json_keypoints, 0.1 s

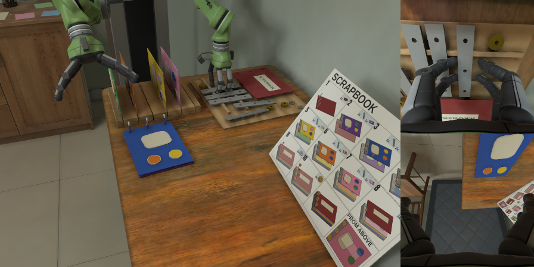R 599 -350 203, 64 0 -77, 8 100 6, 126, tips 18 -101 127, 18 101 129, -18 103 128, -18 -101 129. L 446 119 30, 0 1 -100, -99 13 0, 37, tips 18 27 147, 18 -26 147, -18 -26 147, -18 26 147. Base. Camera 1434 -484 654, -71 38 -59, 47 88 0
{"right": {"points": [521.9, -350.1, 294.9, 593.4, -423.0, 198.4, 604.5, -277.6, 207.4], "thumb": [18.5, -101.3, 127.2], "index": [18.4, 100.9, 129.5], "middle": [-18.4, 102.8, 128.3], "ring": [-18.4, -101.0, 129.4]}, "left": {"points": [446.7, 118.7, 149.8, 418.3, 123.2, 29.9, 474.6, 115.8, 29.7], "thumb": [18.3, 26.5, 146.8], "index": [18.4, -26.2, 146.7], "middle": [-18.4, -26.2, 146.7], "ring": [-18.4, 25.9, 147.0]}, "base": [0.0, 0.0, 0.000]}

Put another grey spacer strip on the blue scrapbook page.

{"right": {"points": [521.7, -350.1, 295.0, 593.2, -423.0, 198.5, 604.3, -277.6, 207.5], "index": [18.4, 102.5, 128.0], "middle": [-18.4, 102.8, 128.4], "ring": [-18.4, -102.4, 128.0]}, "left": {"points": [440.7, 119.3, 146.1, 412.4, 123.7, 26.1, 468.7, 116.4, 26.0], "thumb": [18.3, 26.5, 146.9], "index": [18.4, -26.1, 146.8], "middle": [-18.4, -26.1, 146.9], "ring": [-18.4, 26.4, 147.1]}, "base": [0.0, 0.1, 0.000]}
